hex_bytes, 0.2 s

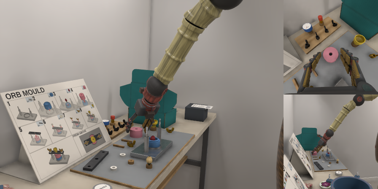R -7 389 1241, -26 79 56, 90 0 43, 74. Camera 1259, 1 19 98, 100 -4 0

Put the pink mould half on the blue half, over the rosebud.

80080080580080080094D
